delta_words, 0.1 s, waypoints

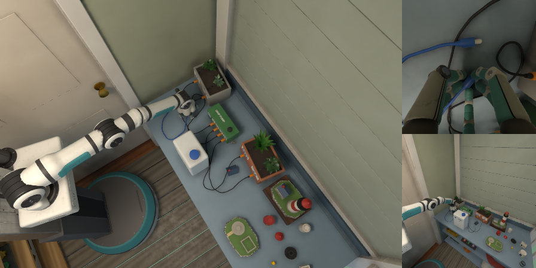R -132 1451 638, 2 98 18, 90 6 -43, 27, tips 0 -22 145, 19 -6 145, 13 17 145, -13 18 145, -20 -7 145. Base. Camera 1474, -4 95 32, 100 4 0

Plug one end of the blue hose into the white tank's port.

R left 4 away 5 ccw 3 open 1t500500500i500500500m501501500r500500500l499499501 B500500500
